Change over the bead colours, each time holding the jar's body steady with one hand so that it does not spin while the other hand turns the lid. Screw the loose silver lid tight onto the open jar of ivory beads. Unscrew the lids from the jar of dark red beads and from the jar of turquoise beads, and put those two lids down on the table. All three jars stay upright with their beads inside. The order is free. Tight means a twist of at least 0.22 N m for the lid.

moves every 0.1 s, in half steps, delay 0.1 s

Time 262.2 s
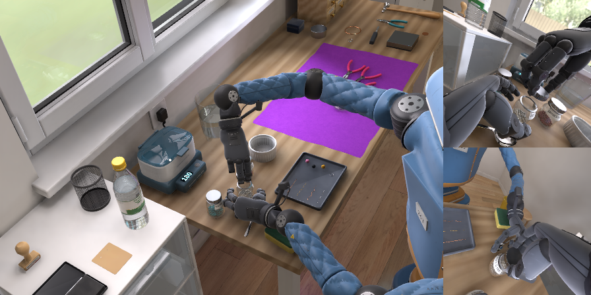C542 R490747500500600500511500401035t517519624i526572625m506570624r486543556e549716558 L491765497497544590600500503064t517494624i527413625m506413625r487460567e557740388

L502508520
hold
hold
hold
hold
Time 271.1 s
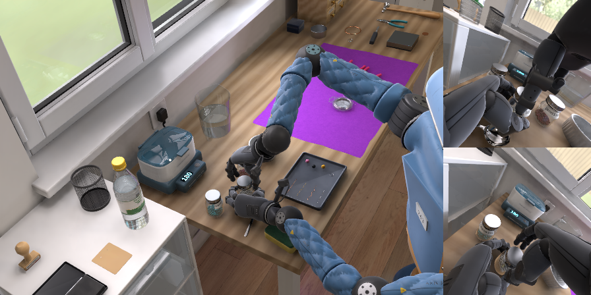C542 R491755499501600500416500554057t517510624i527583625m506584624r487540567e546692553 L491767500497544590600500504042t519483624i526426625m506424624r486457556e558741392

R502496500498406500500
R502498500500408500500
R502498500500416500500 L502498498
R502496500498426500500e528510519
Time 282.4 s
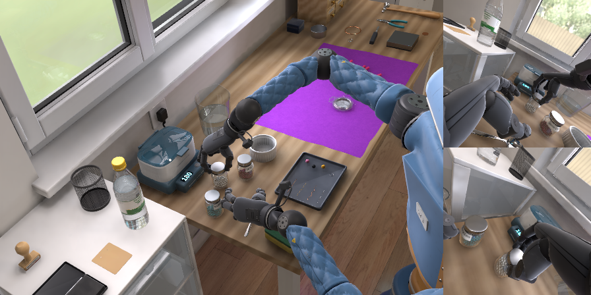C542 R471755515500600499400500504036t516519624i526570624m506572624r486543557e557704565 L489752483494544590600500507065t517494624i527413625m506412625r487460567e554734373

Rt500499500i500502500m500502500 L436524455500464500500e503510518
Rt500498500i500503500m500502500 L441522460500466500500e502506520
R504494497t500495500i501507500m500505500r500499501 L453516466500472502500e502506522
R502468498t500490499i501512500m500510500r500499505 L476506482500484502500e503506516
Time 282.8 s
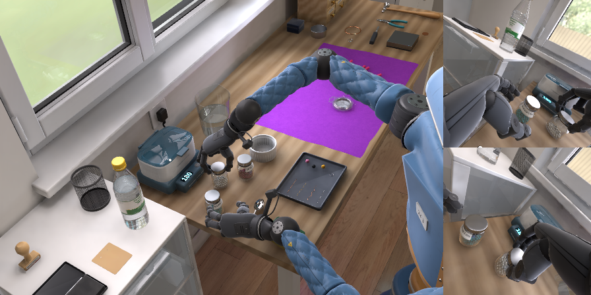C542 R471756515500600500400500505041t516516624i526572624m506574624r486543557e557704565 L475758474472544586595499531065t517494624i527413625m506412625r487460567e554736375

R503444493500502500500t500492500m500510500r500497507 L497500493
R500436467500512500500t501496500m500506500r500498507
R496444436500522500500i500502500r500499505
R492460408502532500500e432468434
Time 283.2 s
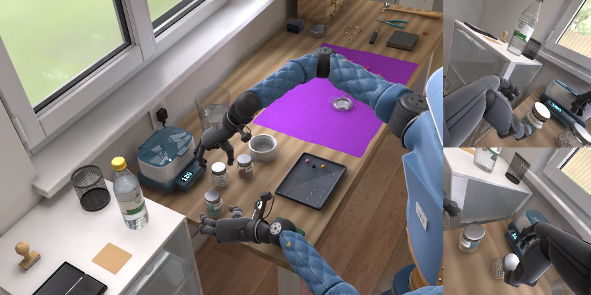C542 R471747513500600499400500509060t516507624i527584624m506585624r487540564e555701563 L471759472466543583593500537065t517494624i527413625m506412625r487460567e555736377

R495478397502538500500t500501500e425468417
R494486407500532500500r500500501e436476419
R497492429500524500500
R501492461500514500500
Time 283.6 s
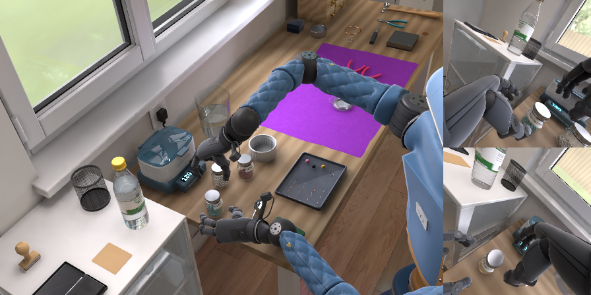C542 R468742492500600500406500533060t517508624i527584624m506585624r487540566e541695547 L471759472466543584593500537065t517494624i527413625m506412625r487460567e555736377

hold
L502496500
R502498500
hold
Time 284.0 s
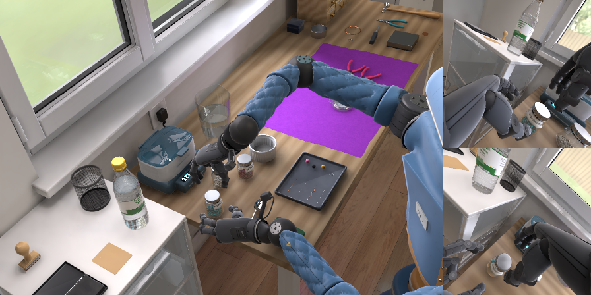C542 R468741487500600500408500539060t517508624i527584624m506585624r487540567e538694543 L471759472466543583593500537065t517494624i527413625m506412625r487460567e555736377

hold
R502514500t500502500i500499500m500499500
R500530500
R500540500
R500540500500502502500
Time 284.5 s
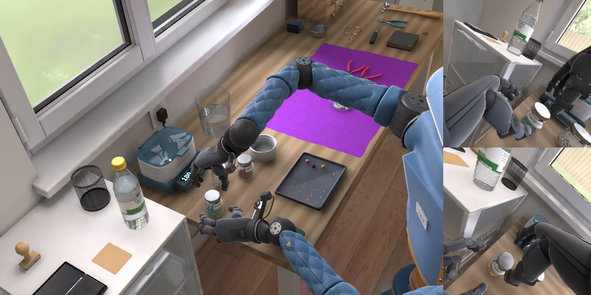C542 R468745488500600500408501539058t517509624i527584624m506584624r487540567e537696543 L471759472466543583593500537065t517494624i527413625m506412625r487460567e555736377

R502540500 L504496497
R502534500
R502518500
R502504500
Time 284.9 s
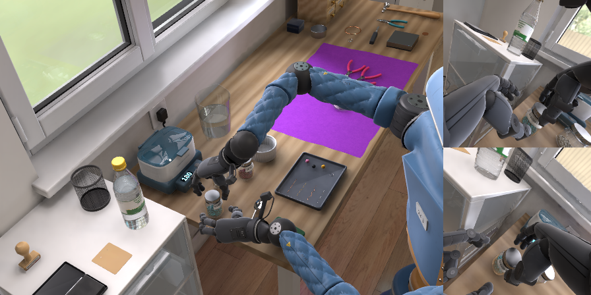C542 R467754488500600500408500539057t517510624i527584624m506584624r487540567e537700543 L471759472466543583593500537065t517494624i527413625m506412625r487460567e555736377

hold
hold
Rt500503500i500497500m500497500
Rt500505500i499494500m500495500
Rm500495500
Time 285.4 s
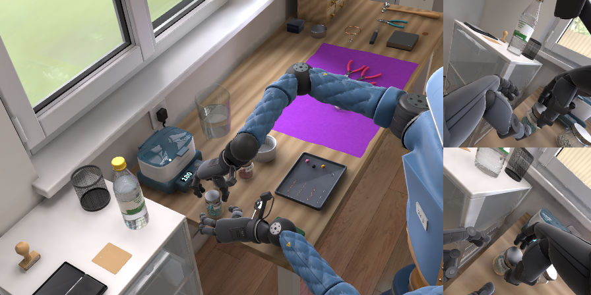C542 R467755488500600500408500539054t517511624i527582624m506582624r487540567e537700543 L471759472466543584593500537065t517494624i527413625m506412625r487460567e555736377

Rt500504500i500495500m500495500
Rt500504500i500495500m500495500
Rt500504500m500495500
Rt500504500i500496500m500495500
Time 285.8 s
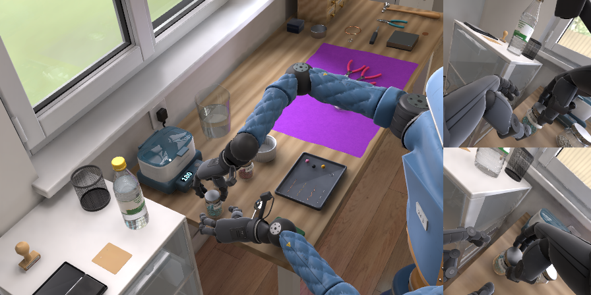C542 R467755488500600500408500539042t517516624i526575624m506576624r487540567e537700543 L471759472466543583593500537065t517494624i527413625m506412625r487460567e555736377

Rt499500500i500496500m500495500
Rt500499500i500501500m500495500
Rt500501500i500501500m500499500
Rt502523495i499491498m500492497r500500499
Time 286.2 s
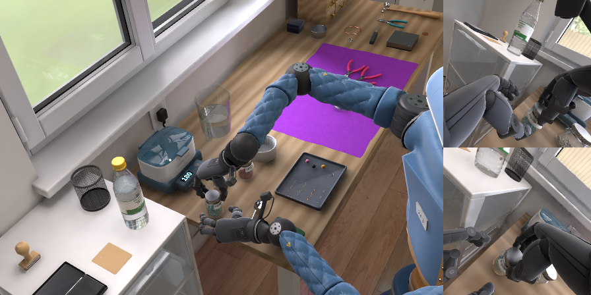C542 R467755488500600500408500539040t517516624i526574624m506571625r487540567e537700543 L471759472466543584593500537065t517494624i527413625m506412625r487460567e555736377

Rt504540487i498481495m500484493r500500497
Rt503535489i499482496
Rt504538486i498479495m500482493r500500497
Rr500500497
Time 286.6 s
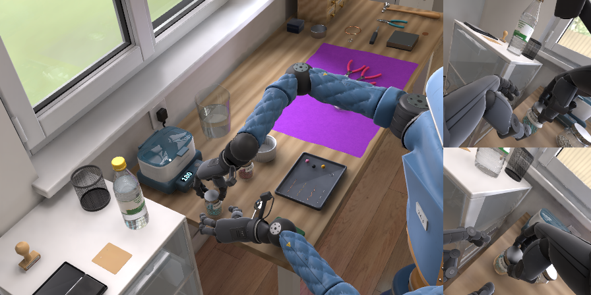C542 R467755488500600500408500539034t516521623i526573624m506570624r487540564e537700543 L471759472466543584593500537065t517494624i527413625m506412625r487460567e555736377

Ri498479494r500500497
Rr500500497
R502494498 L500500502
R498490492r500501497 L495510515
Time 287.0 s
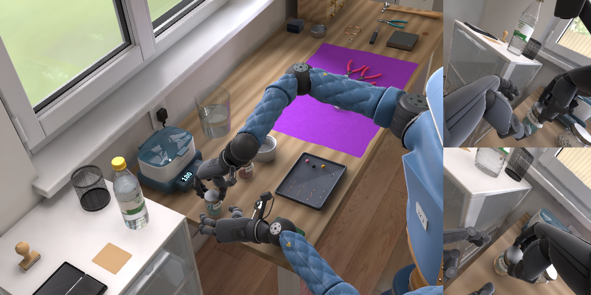C542 R467755488500600500408500539034t516521623i526573625m506570624r487540560e537700543 L471759472466543583593500537065t517494624i527413625m506412625r487460567e555736377

R495486487 L491520528
R495496487 L489522537
R498506492r500501499 L487518537500500498500
R501508496 L487516537
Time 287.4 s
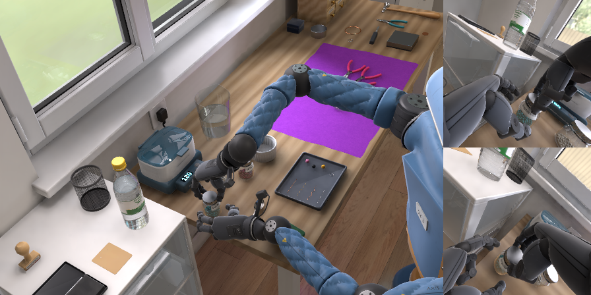C542 R466755486500600500408500539034t516521623i526573625m506570624r487541558e536700541 L468764479467544584593500537065t517494624i527413625m506412625r487460567e556738385

R502500498 L490514532
Rt506540484i498478493m500481492r500501499 L495508517
hold
hold
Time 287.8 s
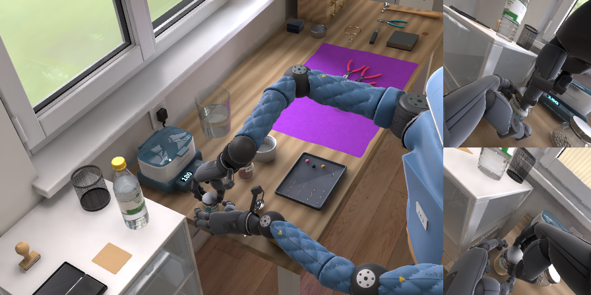C542 R466755486500600500408500539034t516521623i526573624m506570624r486543557e535700541 L466767484467544584593499537065t517494624i527413625m506412625r487460567e558737397

Rt507545480i498475492m500479491
Rt509551474i498471490m500475489 Lt500497500i500501500m500503500
Rt508546479i498474492m500478491 Lt500495500i500503500m500505500
Rt507542482i498476493m500480492 L504496499i500504500m500505500
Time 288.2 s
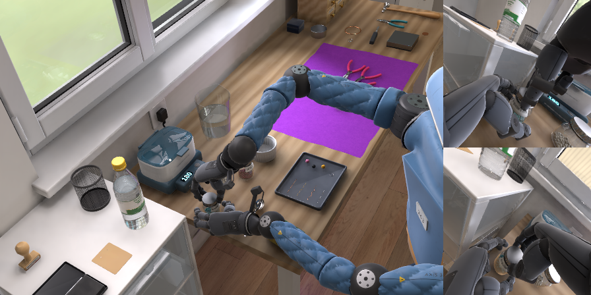C542 R466755486500600500408500539033t516522623i526573624m506570624r486543556e535700541 L466767484467544583593499537063t517493624i527413625m506414625r487460567e558737397

Rt506540484i498478493m500482493 Lt500495500i500504500m500505500
Rt507544480i498475492m500479491 Lt500496500i500504500m500505500
Rt507549476i498472490m500477490 Lt500496500i500504500m500505500
Rt508551474i498470490m500475489 Lt500496500i500505500m500505500
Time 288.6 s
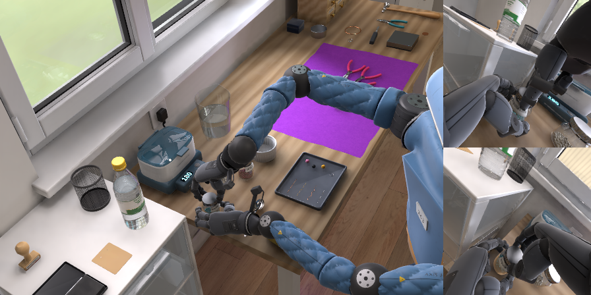C542 R466755486500600500408500539033t517522623i526573624m506570624r486543556e535700541 L466767484467544583593499537052t517487624i527418625m506420625r487460567e558736397

Lt500501500i500505500m500500499
Li500505500
Rm500476489 Lt500499500i500501500m500501500
Lt501477496i499511498m500512498r500500499
Lt504457487i498521495m500522494r500500497
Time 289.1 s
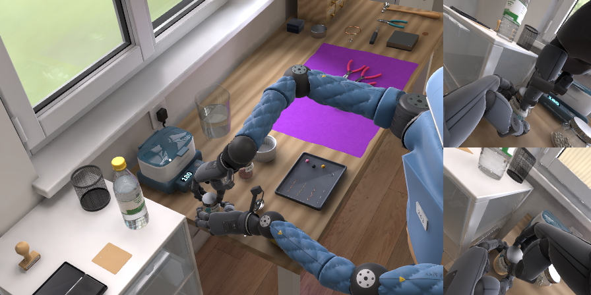C542 R466755486500600500408500539033t517522623i526573624m506570624r486543556e535700541 L466767484467544583593499537049t517487624i526422625m506421625r487460567e558736397

Lt507445476i498530491m500529489
Lr500500497
Rt508548476i498472490m500477490 Lt507445475i497531490m500531488r500500497
Lr500500497
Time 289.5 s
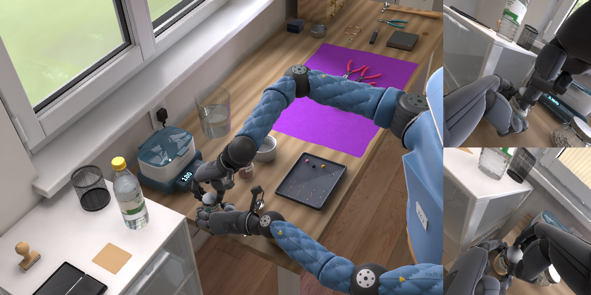C542 R466755486500600500408500539033t516522623i526573624m506570624r486543556e535700541 L466767484467544583593499537044t516483623i526424625m506422624r487460563e558736397

Rt508551474i498470489m500476489 Lt508445474r500500497
Rt506540484i498477493m500481493
Rt502515497i499492499m500493498 Lm500530488r500499497
Rt500499500i500501500m500501500
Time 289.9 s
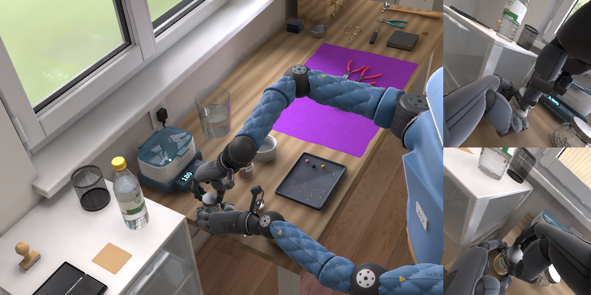C542 R466755486500600500408500539034t516521623i526573624m506570624r486543556e535700541 L466767484467544583593499537044t516483624i526424625m506423624r487460560e558736397

Rt500499500
Rt500499500i500502500m500501500 Lr500499499
Rt501499500i500502500m500502500
Rt501495499i501506500m500506500r500499502
Rt501491499i501509500m500511500r500499505
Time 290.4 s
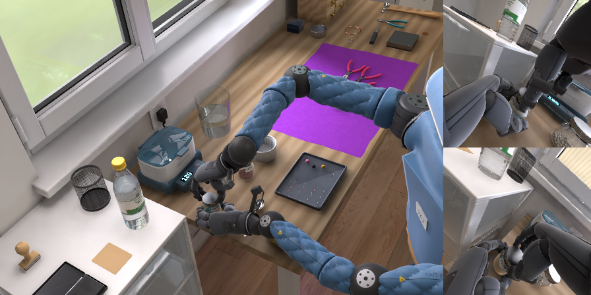C542 R466755486500600500408500539040t516518623i526576624m506572624r486543556e535700541 L466767484467544583593499537044t516483624i526424625m506423624r487458557e558736397

Rt500494500i501506500m500508500r500498506
Rt500498501i500501500m500503500r500498506
Rt500501501i500498500r500499505
hold
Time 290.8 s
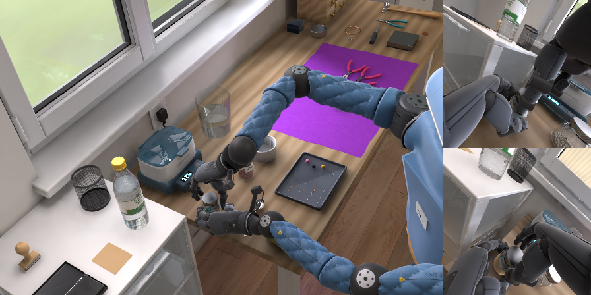C542 R466756486500600500408500539055t517511623i527583625m506582624r487540563e535701541 L466767484467544583593499537044t516484624i526424625m506423624r487458557e558736397

Rt500501500r500500502
hold
hold
R501494494
R500492492
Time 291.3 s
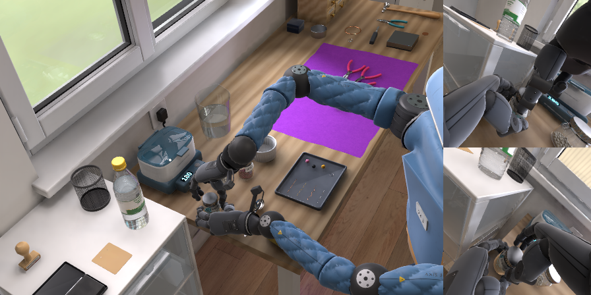C542 R466755485500600500408500539052t517512624i527581625m506581624r487540566e535700541 L466767484467544583593499537044t516484624i526424625m506423624r487458557e558736397

R501492494
hold
R502496498
hold
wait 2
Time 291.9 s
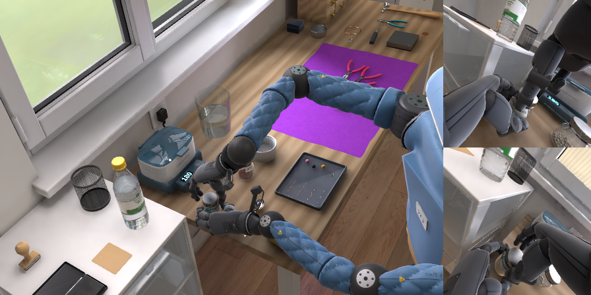C542 R465755484500600500408500539052t517512624i527581625m506581624r487540566e535700540 L466767484467544583593499537044t516484624i526424625m506423624r487458557e558736397

Rt500505500i500495500m500495500 Lt510445473r500499499
hold
Ri500495500m500496500
Rt500504500i500495500m500496500
Rt500504500i500495500m500496500
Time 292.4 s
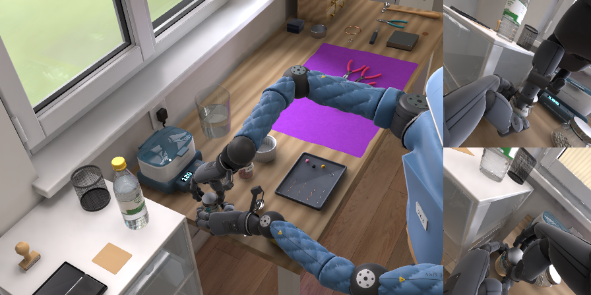C542 R465755484500600500408500539042t517517624i526576625m506576624r487540566e535700540 L466767484467544583593499537044t518484624i526424625m506423624r486457556e558737397

Rt500504500i500495500m500496500
Rt500508498
Rt503530491i499486496m500487495r500500498
Rt506548479i498475492m500477491r500500497
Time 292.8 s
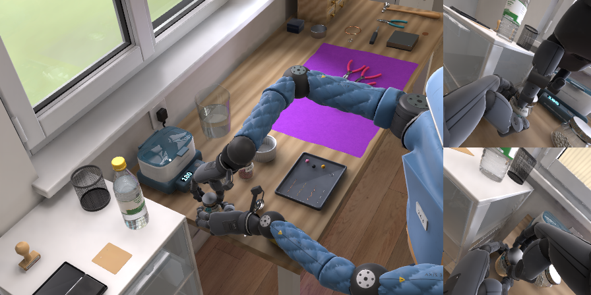C542 R465755484500600500408500539037t517520623i526573625m506574625r487540566e535700540 L466767484467544583593499537044t518484624i526424625m506423624r486457556e558737397

Rt507552474i498471490m500473488
Rt507552473i498470489m500472488r500500497
Rr500500497 Lt506445473
Rr500500497
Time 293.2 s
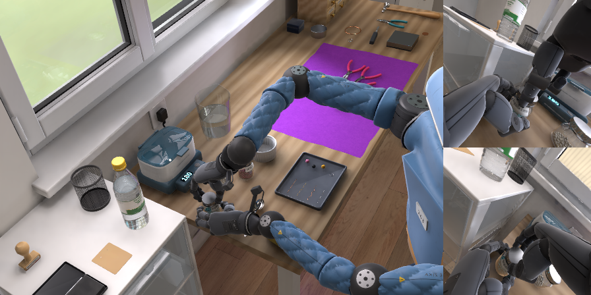C542 R465755484500600500408500539034t516523623i526573624m506573624r487540562e535700540 L466767484467544583593499537044t519484624i526424625m506424624r486457556e558737397

Rt508551473r500500497
hold
Rr500501498
hold
hold
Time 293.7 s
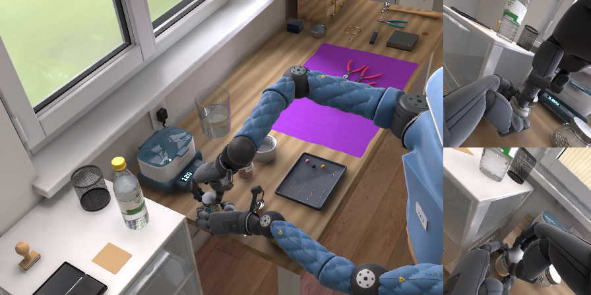C542 R465755484500600500408500540034t516523623i526573624m506573624r487541558e535700540 L466767484467544583593499538044t519484624i526424625m506424624r486457556e558737397

R502494498r500501498 Lt505445473
hold
hold
R504502499
R504510499500496502500e497500496
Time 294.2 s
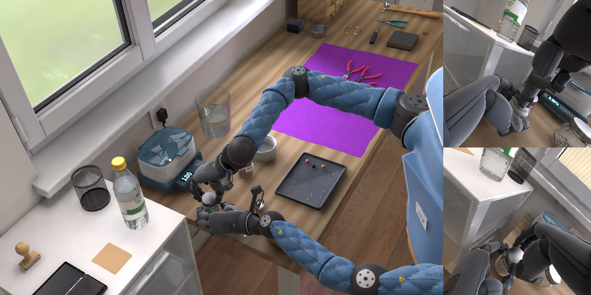C542 R465755484500600500408500540034t516523623i526572624m506573624r487542556e535700539 L466767484467544583593499538044t518484624i526424625m506424624r486457556e558736397

R502508500502484500500
R502508502502470500500
R505508503500462500500
R505508503500462500500
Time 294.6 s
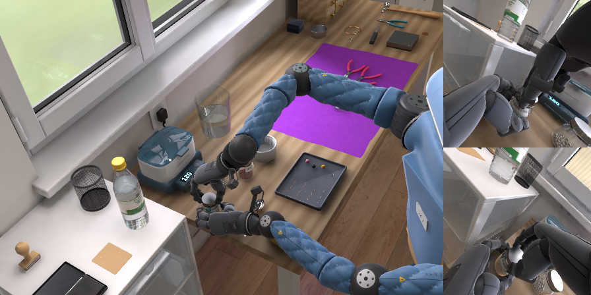C542 R465755484499600500403499526033t519522623i526572624m506572624r487542556e536700542 L466767484466544583592499538043t517484624i526424625m506424624r486457556e558737398

R503508504502466498500
R505508503502470498500
R502506502500480500500
hold
